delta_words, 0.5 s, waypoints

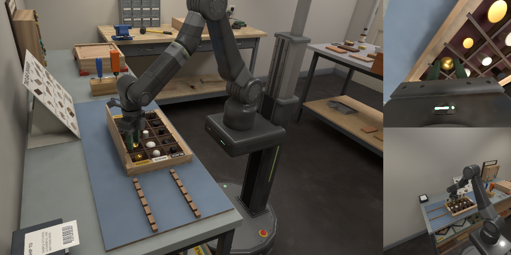R -180 602 854, 0 100 0, 35 0 94, 35. Base. Camera 660, 3 52 85, 100 -6 0

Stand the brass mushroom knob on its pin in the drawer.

R right 1 down 9 close 10 B500500500
